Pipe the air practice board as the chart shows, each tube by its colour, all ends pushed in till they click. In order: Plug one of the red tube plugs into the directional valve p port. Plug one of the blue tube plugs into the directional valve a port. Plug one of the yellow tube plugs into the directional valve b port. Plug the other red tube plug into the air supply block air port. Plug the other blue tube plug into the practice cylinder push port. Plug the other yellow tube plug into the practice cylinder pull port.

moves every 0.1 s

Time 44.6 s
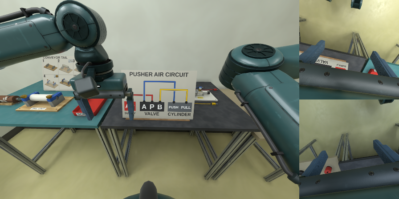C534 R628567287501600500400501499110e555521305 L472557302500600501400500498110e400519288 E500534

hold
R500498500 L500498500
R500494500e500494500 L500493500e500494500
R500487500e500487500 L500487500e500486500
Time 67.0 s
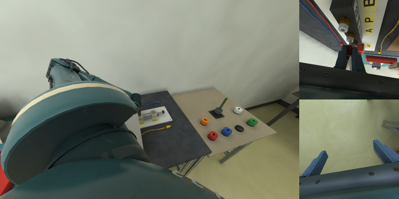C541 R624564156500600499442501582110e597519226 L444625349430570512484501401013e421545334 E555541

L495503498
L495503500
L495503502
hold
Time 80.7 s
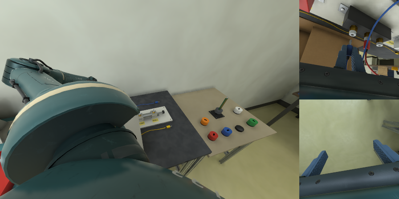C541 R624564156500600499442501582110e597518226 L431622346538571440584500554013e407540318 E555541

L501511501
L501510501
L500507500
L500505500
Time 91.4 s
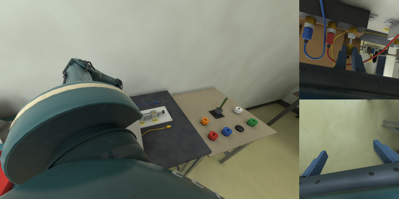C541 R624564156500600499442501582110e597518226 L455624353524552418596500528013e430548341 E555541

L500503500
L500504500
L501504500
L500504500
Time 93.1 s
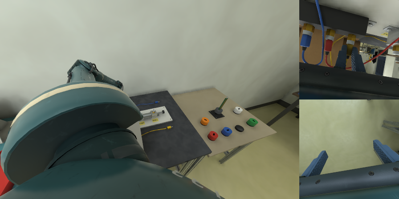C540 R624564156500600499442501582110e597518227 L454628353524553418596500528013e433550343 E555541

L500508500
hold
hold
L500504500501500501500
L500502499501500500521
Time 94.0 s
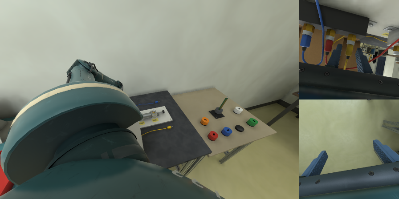C541 R624564156500600499442501582110e597518226 L454628353524553418596500528034e432549342 E555541

L500500501500500500500
L499499502
L494495508501499504500
L488490516502497511500
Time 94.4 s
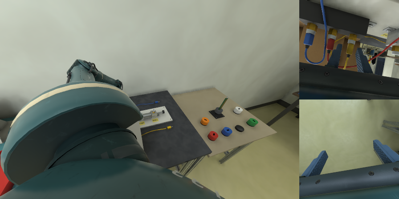C541 R624564156500600499442501582110e597518226 L453627355522554419596504529034e433549342 E555541

L481489518505494522500
L475491516507491531500
L469493512510488535500
L465496509512487535500
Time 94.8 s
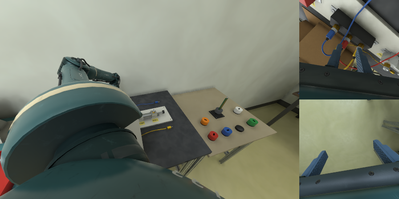C541 R624564156500600499442501582110e597518226 L443623361508568427583536543034e427546339 E555541

L462498506513485534500
L461500504515484532500e478491483
L459503501517483531500
L459506499518482530500
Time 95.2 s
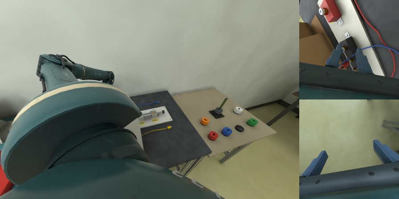C541 R624564156500600499442501582110e597518226 L423624363485582445540556573034e418541331 E555541

L460508498520481528500
L463510498522480526500e484488480
L466512496523480524500
L470514496525480522500
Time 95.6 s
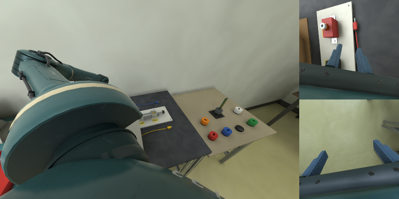C541 R624564156500600499442501582110e597518226 L408628361465587466496535594034e411535323 E555541

L476515496524482518500
L483515496521484514500
L489513497516488510500e497500496
L492511498512491507500e499501499
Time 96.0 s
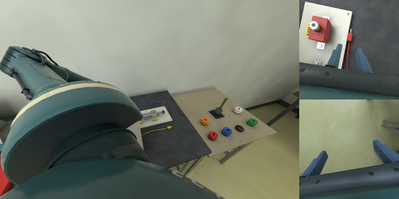C541 R624564156500600499442501582110e597518226 L401634360454587481473507596034e410533320 E555541

L496507499507495504500
hold
hold
hold
L493504498500500500494
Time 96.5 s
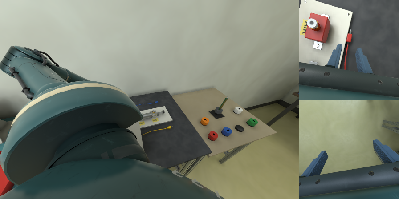C541 R624564156500600499442501582110e597518226 L400636360452586484469500595034e410533321 E555541

L487509495
L484515494
L484519494500499499500
L488518496
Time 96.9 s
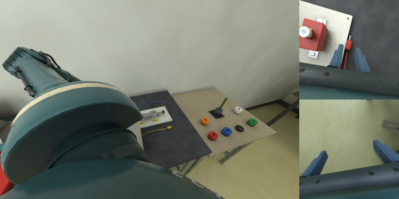C541 R624564156500600499442501582110e597518226 L394642358452586484468500595028e411534322 E555541

L493514498
L498510500e502507504
L499506500
L500504500
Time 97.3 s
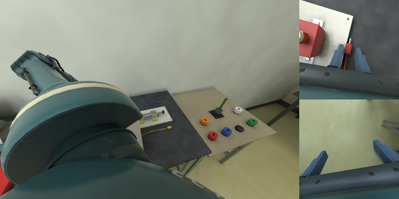C541 R624565156500600499442501582110e597518226 L392646357453587484468500595028e411537324 E555541

hold
hold
L501496500500501500506
L503489501
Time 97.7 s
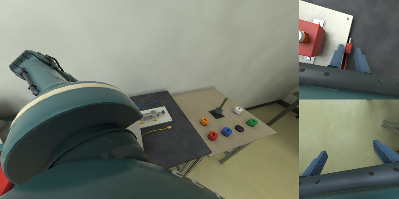C541 R624564156500600499442501582110e597519226 L392644357452586484468500595032e411536323 E555541

L507481503
L513478504
L515480505
L515485505
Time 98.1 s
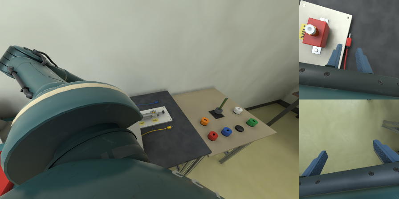C541 R624564156500600499442501582110e597518226 L397637359452587484469500595034e409533320 E555541

L512490504
L509493503
L505496502
hold
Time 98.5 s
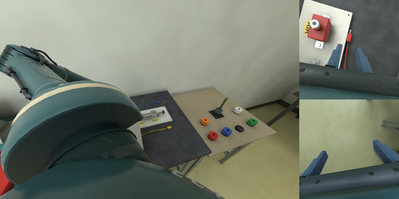C541 R624564156500600499442501582110e597518226 L401633360452586484468500595034e409532320 E555541

hold
hold
L493506498500500500494
L486513495e499505500
L482520494500499500500
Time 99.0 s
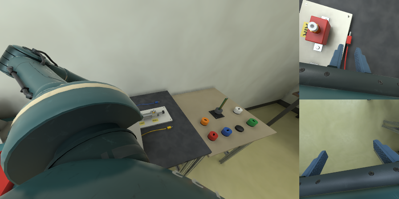C541 R624565156500600499442501582110e597518226 L398636359452586484468500595028e409533320 E555541

L482524494
L487522496
L493518498
L497512499
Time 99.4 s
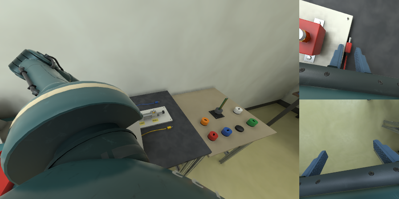C541 R624564156500600499442501582110e597518226 L392645357452586484468500595028e412536324 E555541

L498507499
hold
hold
hold
hold
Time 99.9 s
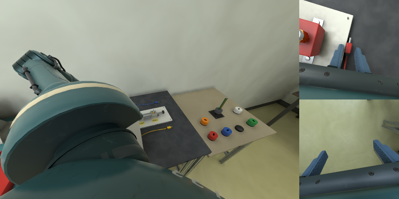C540 R624565156500600499442501582110e597519226 L392646358452586483468500595027e412537325 E555541

L499498500500500499506
L501490500
L507482502
L514478504e493493489
